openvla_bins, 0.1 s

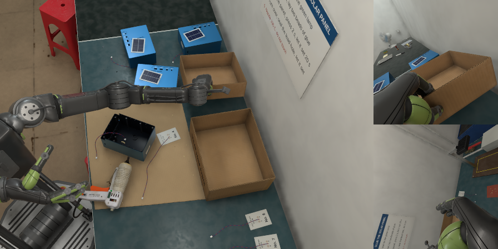R -287 103 834, 69 -66 29, 67 74 8, 96, tips 15 -12 123, 21 106 124, 4 106 125, -13 107 122, -28 104 102. L 96 -137 1456, 23 34 91, 1 94 -35, 0, tips 16 -41 123, 21 -56 125, 4 -53 124, -12 -49 121, -27 -51 109. Camera 2083, 4 -49 -87

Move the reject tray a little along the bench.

128 128 128 128 128 128 255 128 128 128 128 128 128 128 128 128 128 128 128 128 128 128 128 128 128 128 128 128 0 128 128 128 128 128 128 128 128 128 128 128 128 128 128 128
